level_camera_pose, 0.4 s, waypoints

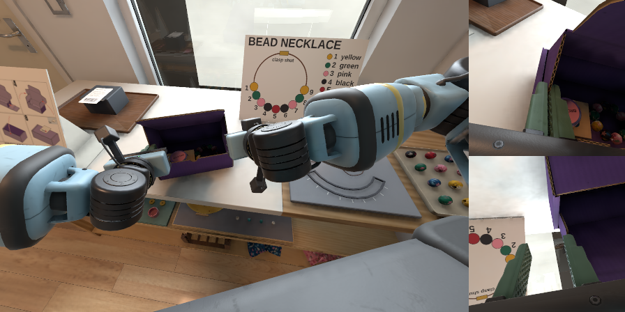R 17 297 323, -24 58 78, -95 2 -31, 38. L -219 324 302, -21 43 88, 97 -1 24, 2. Base. Head -13 49. Camera 1259, 0 76 65, 100 0 0
R504574331476558578405502469038 L445581326479543588597499524002 B500500500 E500500

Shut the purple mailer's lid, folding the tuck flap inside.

R507567334460578548425503434063 L445581326479542588597498524000
